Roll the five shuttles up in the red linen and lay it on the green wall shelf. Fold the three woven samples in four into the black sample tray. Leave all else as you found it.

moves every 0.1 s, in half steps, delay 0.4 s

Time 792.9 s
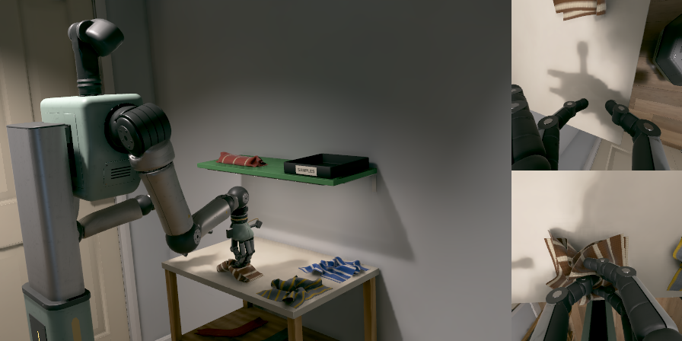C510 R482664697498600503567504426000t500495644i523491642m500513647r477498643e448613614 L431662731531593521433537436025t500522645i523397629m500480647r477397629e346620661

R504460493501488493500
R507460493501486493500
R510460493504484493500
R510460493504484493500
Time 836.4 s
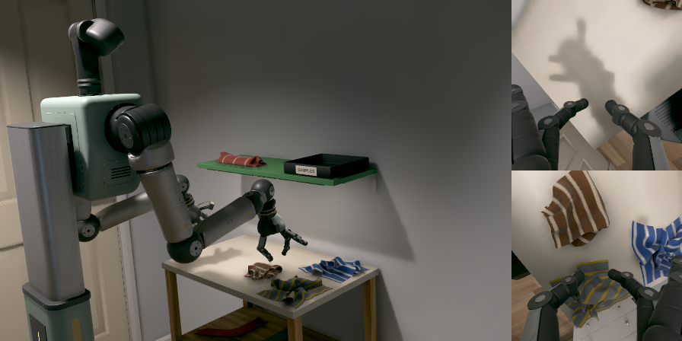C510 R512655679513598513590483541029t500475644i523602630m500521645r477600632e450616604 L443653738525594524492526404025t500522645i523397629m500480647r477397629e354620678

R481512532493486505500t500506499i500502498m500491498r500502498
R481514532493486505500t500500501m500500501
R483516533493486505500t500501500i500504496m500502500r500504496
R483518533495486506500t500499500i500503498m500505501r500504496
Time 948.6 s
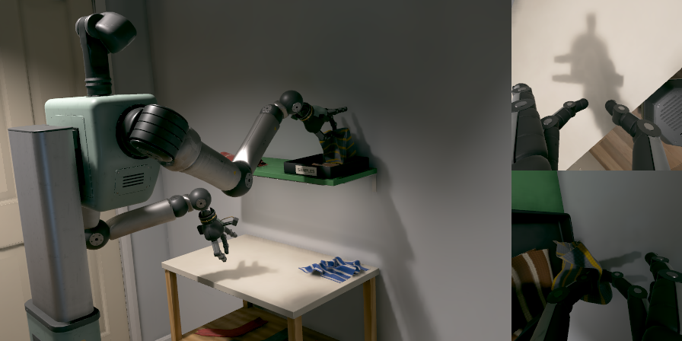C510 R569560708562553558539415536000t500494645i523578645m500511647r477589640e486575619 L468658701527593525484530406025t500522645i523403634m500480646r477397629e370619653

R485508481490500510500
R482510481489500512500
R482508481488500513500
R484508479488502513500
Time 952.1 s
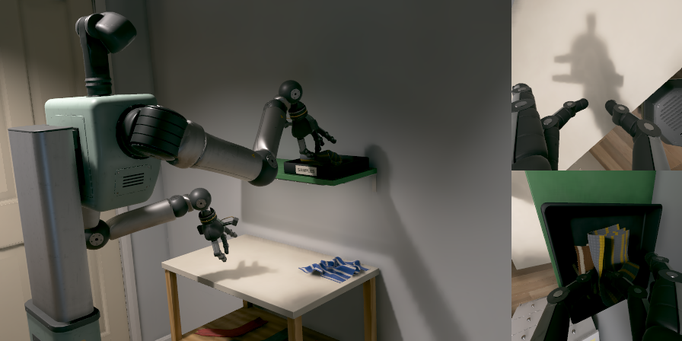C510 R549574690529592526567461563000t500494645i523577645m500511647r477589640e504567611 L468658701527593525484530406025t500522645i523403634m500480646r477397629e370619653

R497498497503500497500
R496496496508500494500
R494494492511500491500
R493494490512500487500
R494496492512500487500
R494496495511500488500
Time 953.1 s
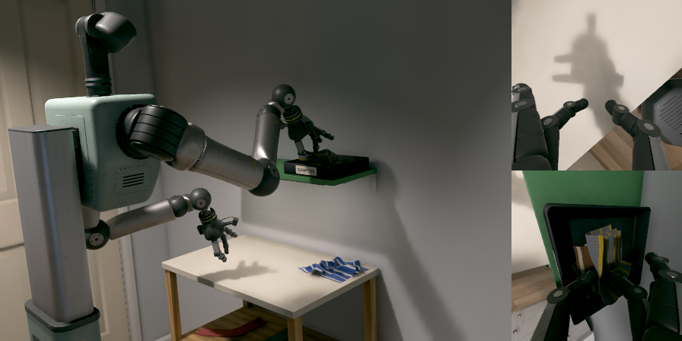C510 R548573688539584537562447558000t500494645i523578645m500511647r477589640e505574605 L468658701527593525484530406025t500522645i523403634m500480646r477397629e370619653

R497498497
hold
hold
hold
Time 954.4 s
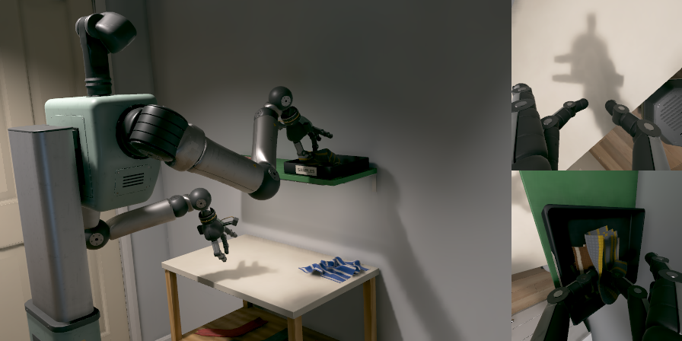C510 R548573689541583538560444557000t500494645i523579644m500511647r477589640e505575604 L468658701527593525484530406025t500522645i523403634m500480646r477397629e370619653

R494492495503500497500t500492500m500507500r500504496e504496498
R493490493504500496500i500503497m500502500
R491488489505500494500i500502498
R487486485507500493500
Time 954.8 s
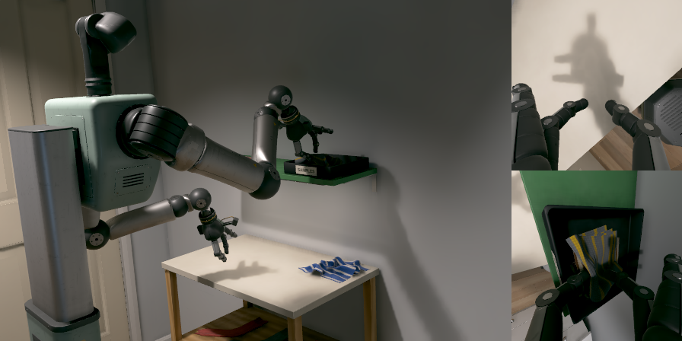C510 R548572688541583538560444557028t500477645i523600632m500522646r477601631e505575604 L468658701527593525484530406025t500522645i523403634m500480646r477397629e370619653

R482482484510500490500
R479480481510500490500
R478480480510500490500i500503498
R478480480510500490500
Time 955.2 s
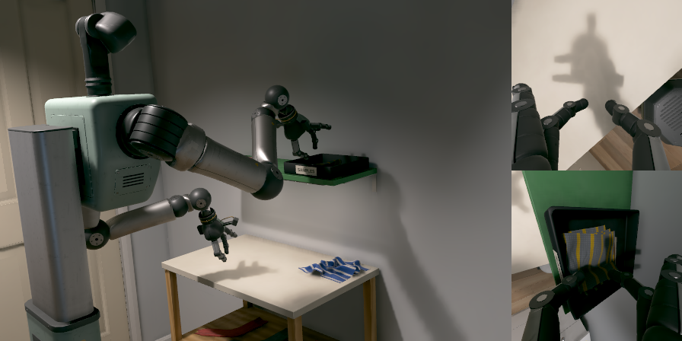C510 R546570687544579542558439554033t500474645i523598633m500524646r477602629e508575600 L468658701527593525484530406025t500522645i523403634m500480646r477397629e370619653

R479482478508500491500i500504496
R479484478508500491500i500503497
R477486478510500493500
R477488478508500494500
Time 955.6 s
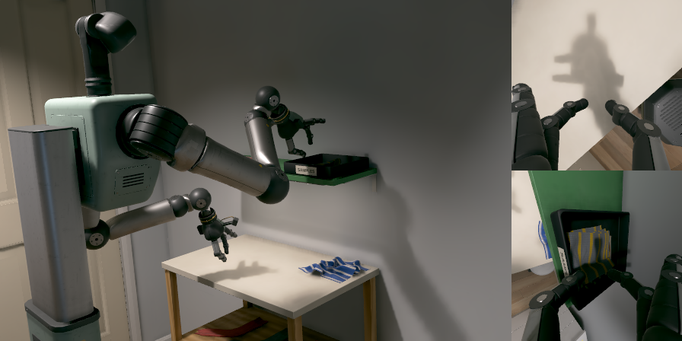C510 R542565683551572547552430549033t500474645i523600632m500524646r477603629e512576594 L468658701527593525484530406025t500522645i523403634m500480646r477397629e370619653

R477492478505500494500
R477492478505500494500
R477494478504500496500
R475496477504500496500e517488475
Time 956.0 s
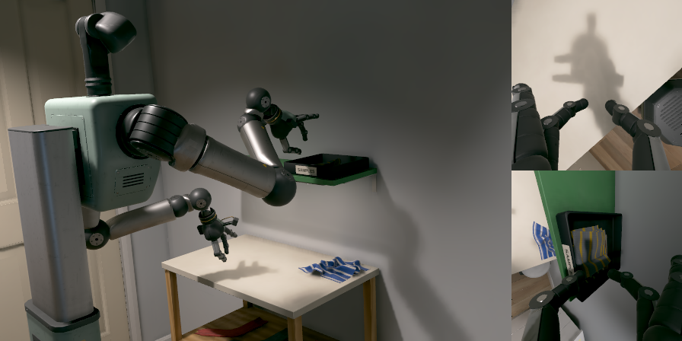C510 R537562679555566552548424545033t500474645i523602629m500524646r477603629e516576587 L468658701527593525484530406025t500522645i523403634m500480646r477397629e370619653

R475496477504500496500e519486474
R476496475504500496500
R477496478504500496500
R479496481
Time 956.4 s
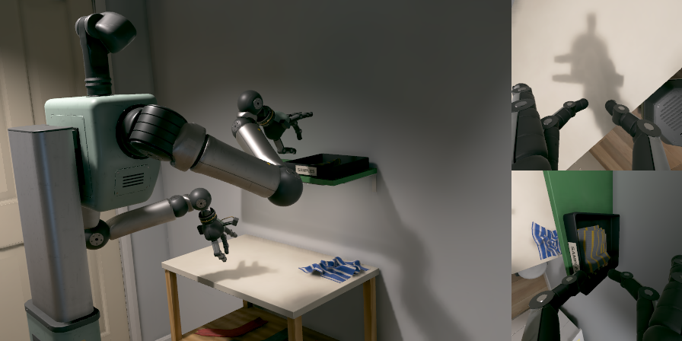C510 R532561674558561554545421542033t500474645i523602629m500524646r477603629e520574581 L468658701527593525484530406025t500522645i523403634m500480646r477397629e370619653

R485498486501500499500
R488500492
R494498495501500499500
R497498497
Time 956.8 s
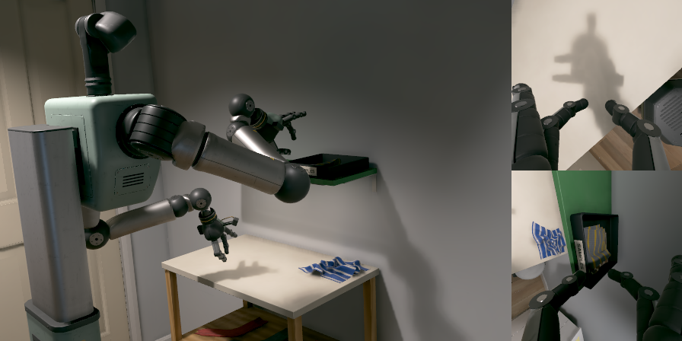C510 R528560670560558556543418539033t500474645i523602629m500524646r477603629e523571576 L468658701527593525484530406025t500522645i523403634m500480646r477397629e370619653

hold
hold
hold
hold
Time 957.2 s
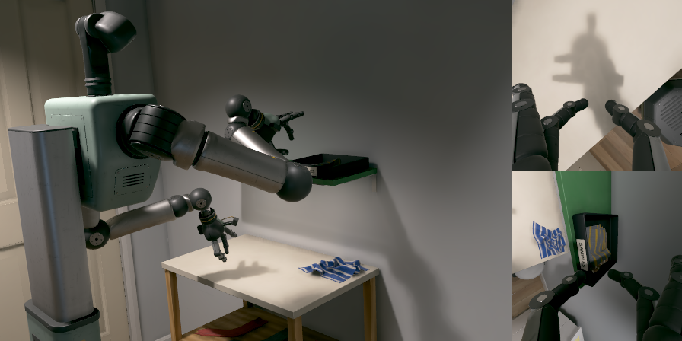C510 R527560669560557556542418539033t500474645i523602629m500524646r477603629e524570574 L468658701527593525484530406025t500522645i523403634m500480646r477397629e370619653

R496498499e492516503
Re480536504
Re470548505
Re465552506
R496498499e463552507
Re462548508
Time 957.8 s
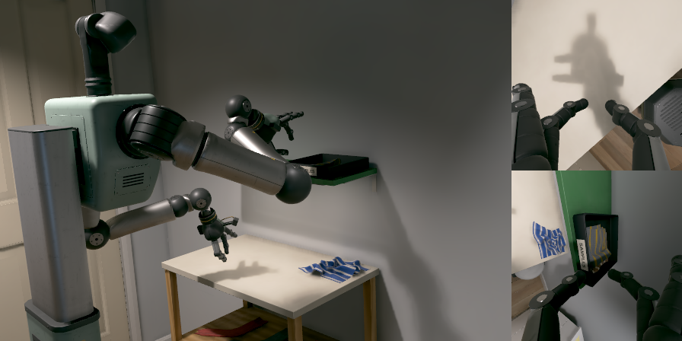C510 R527560669560557556542418539033t500474645i523602629m500524646r477603629e522574575 L468658701527593525484530406025t500522645i523403634m500480646r477397629e370619653

R497498500e461544510
R497498500500498500500e459542511
Re459540514
Rt500501500e458538516
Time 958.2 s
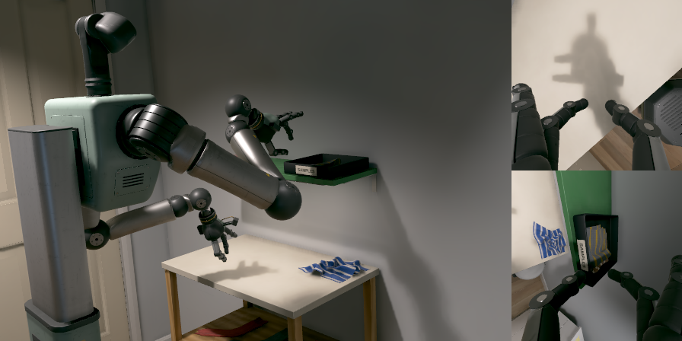C510 R527560669560557556542418539033t500474645i523602629m500524646r477603629e515585576 L468658701527593525484530406025t500522645i523403634m500480646r477397629e370619653

R496506496t500504500m500497500e462532508 L503498500501498499500
R493516490499500501500m500496500e476524494 L510498501500498497500
R490530485t500501500m500499500e487520479 L517500502500498497500
R489540479497500503500t500507498i500497502m500490497r500498502e490520469 L523498502500496494500
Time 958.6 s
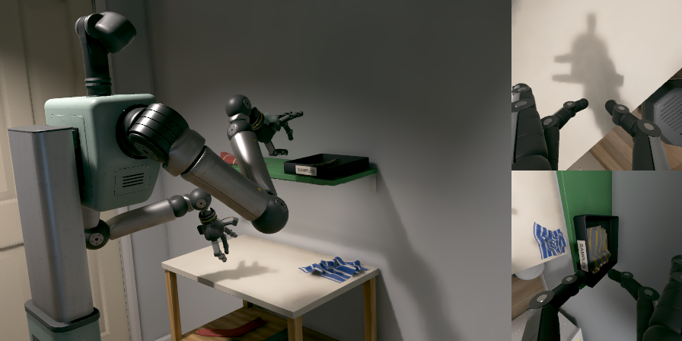C510 R527561669560558556542418539033t500474645i523602629m500524646r477603629e506593579 L468658701527593525484530406025t500522645i523403634m500480646r477397629e370619653

R488548475496500504500t500501500i500501500m500499500r500500501e490520464 L528498502500494494500
R486552476496500504500t500504499i500500501m500495499r500499501e487522461 L531498502500496494500
R488556478496500504500t500498501i500502499m500503502r500501500 L531498505500496492500
R488556478495500506500r500501499 L531498505500494492500
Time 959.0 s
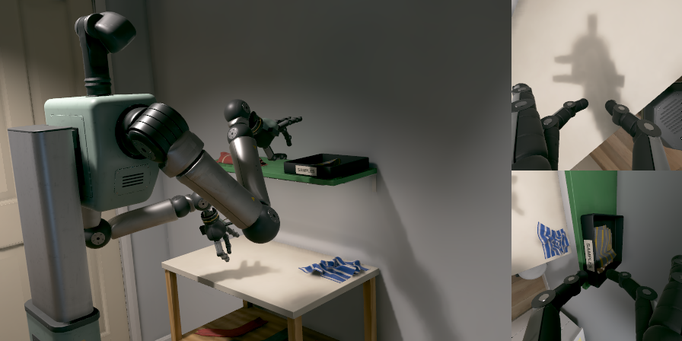C510 R525567666559559555543419541025t500478645i523602630m500520646r477602629e502598575 L471658702529592526487531406025t500522645i523403634m500480646r477397629e371619655

R492556479495500506500t500499501r500502498 L531498502498494493500
R495556482496500504500 L533500503500496494500
R498558485496500504500 L533500503500496492500e519492521
R499558486496500504500 L531498505500494492500e518492519
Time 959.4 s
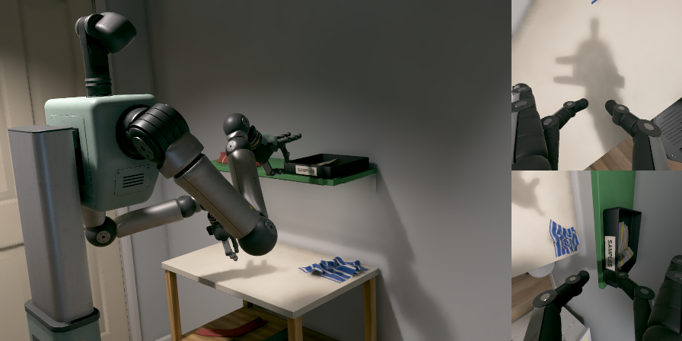C510 R523579661556563553546423543022t500479645i523603629m500519646r477602630e499603565 L479658703533591527492531405025t500522645i523403634m500480646r477397629e375618657

R502556489497504509500 L530500503498494493500
R505558491500508511500 L531500502500496494500
R508558494502512513500 L531500502501496493500
R510560493503514514500 L531498505500494492500
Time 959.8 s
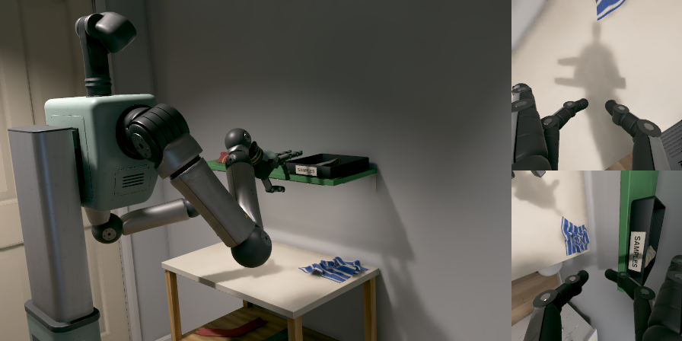C510 R522592657554567551549426546024t500479645i523603629m500520647r477603629e495606557 L486658704536589528497531405025t500522645i523403634m500480646r477397629e380617661

R510560493505514513500 L531500502498494493500
R510560495505514513500 L531500502498496493500
R513560495505514513500 L530500503501496493500
R514560497505514515500 L533500503501494493500
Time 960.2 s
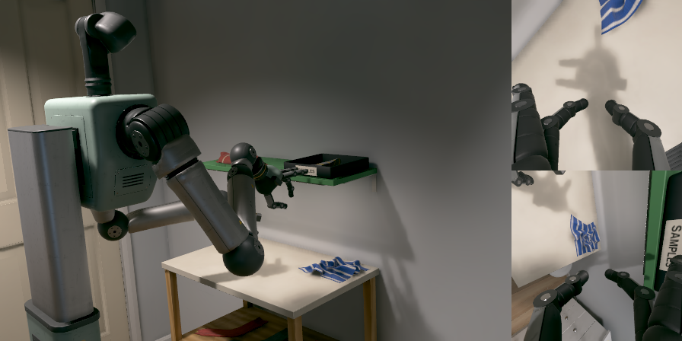C510 R524606656552571547559430541024t500479645i523603629m500520647r477603629e490610552 L494659705540587529503530405025t500522645i523403634m500480646r477397629e384615663

R514556497505512515500 L531500502498494493500
R513558498503514514500 L531500502498496493500
R515554498505514513500 L530498503500496492500
R520552499505514513500 L531500502498496493500
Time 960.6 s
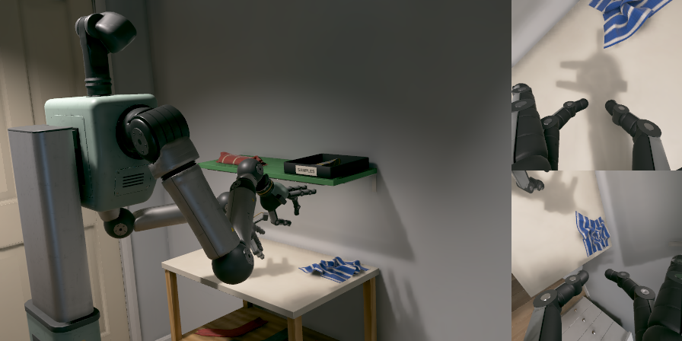C510 R528619655549575544570436531024t500479645i523603629m500520647r477603629e482614550 L501659705543585530508530405025t500522645i523403634m500480646r477397629e389614664

R518550501505514513500 L531500502500496494500
R520546502506516511500 L533500503500496494500
R524546506506516511500 L534502502497496494500
R532544510507516510500 L534502502497496494500
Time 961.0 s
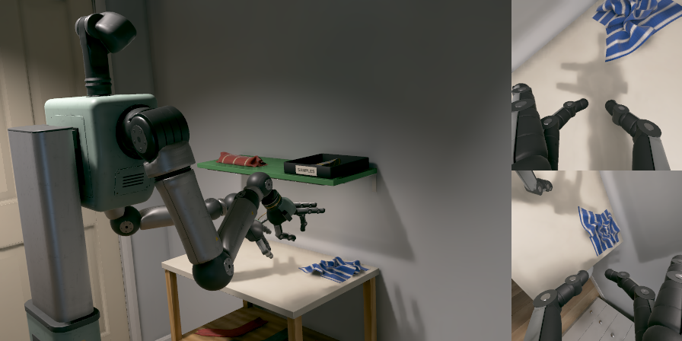C510 R531633654545579542580444521024t500479645i523603629m500520647r477603629e470618555 L508659706546583530513528405025t500522645i523403634m500480646r477397629e395612664

R537542516506516508500 L533504503497496494500
R539542520506516508500 L534504502498496493500
R543540521507516510500 L534504502498496493500
R545538522506516511500 L534504502497498494500
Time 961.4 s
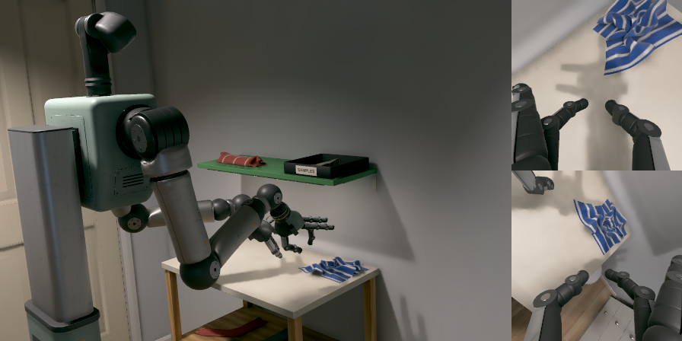C510 R537644655543581540586450509024t500479645i523603629m500520647r477603629e462619562 L516660707548582531517526405025t500522645i523403634m500480646r477397629e401610664

R545534525505516510500 L531504502498498496500
R545532525506516508500 L531506499498496496500
R545528525506514508500 L531506502498496493500
R546524527506512508500 L530506500498496493500
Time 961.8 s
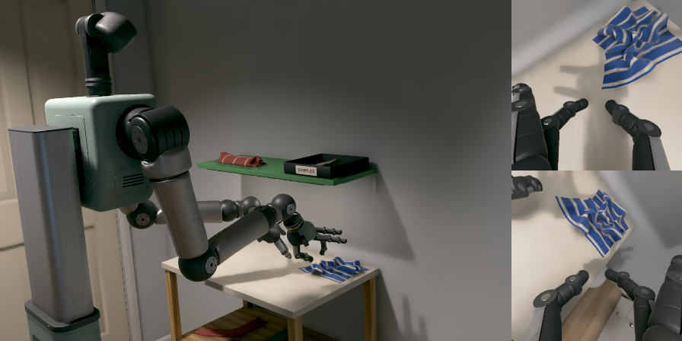C510 R547653660541583539590457496024t500479645i523603629m500520647r477603629e462617573 L524662708551580530520523405025t500522645i523403634m500480646r477397629e408606663

R546520529506512505500 L526508502497496494500
R549518532504512504500 L526510502497496494500
R549516532503510506500 L523510502498498496500
R546516532503508506500 L521510501498498496500
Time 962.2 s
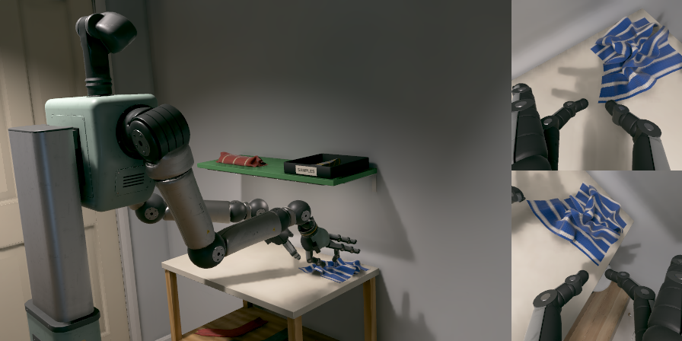C510 R557661666539584538592464484024t500479645i523603629m500520647r477603629e468612585 L532664708553579531524521405025t500522645i523403634m500480646r477397629e416602663

R536518526503508503500 L516514501498498496500
R523522519501506501500 L511516500
R512522511 L507512498
R506516505 L503508500
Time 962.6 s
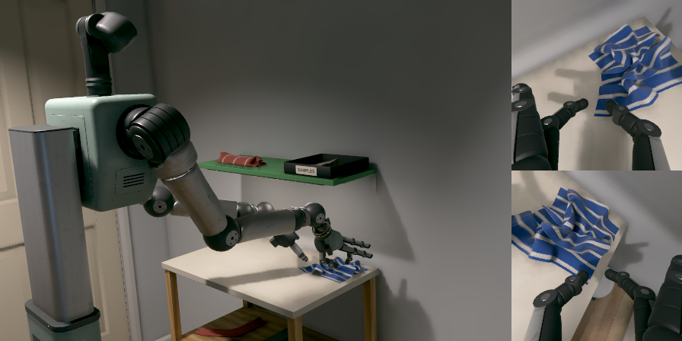C510 R568666674538585537592469476024t500479645i523603629m500520647r477603629e478603595 L538667709555578530527518405025t500522645i523403634m500480646r477397629e423597663

R501508501 L499504499
hold
hold
hold
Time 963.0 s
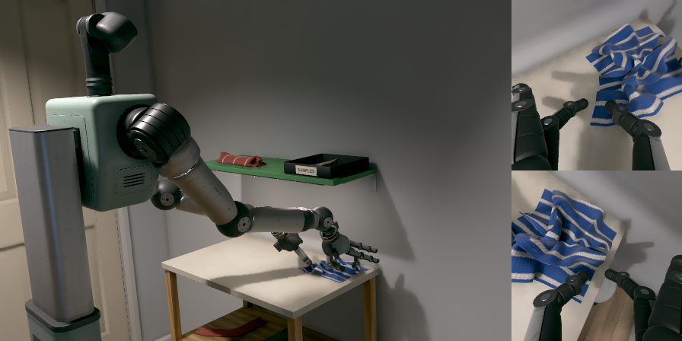C510 R573671677539585536591470474024t500479645i523603629m500520647r477603629e484598599 L541670709556577530527517405025t500522645i523403634m500480646r477397629e428592663

R497498497
hold
hold
L494494500
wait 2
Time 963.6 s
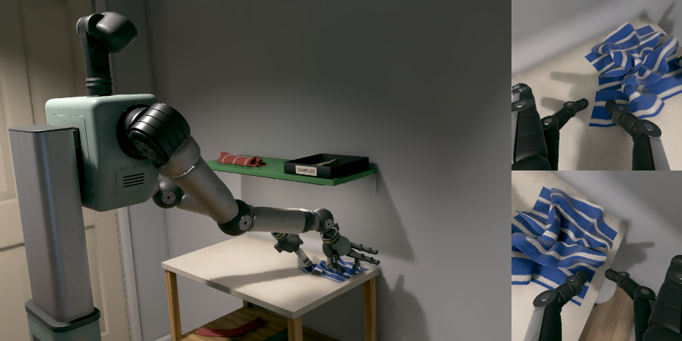C510 R573672677539585536591469474024t500479645i523603629m500520647r477603629e485598599 L540671709556577530527517405025t500522645i523403634m500480646r477397629e428592663

hold
R496500499 L496500499
R496502499 L496502499
R494506497 L496504499
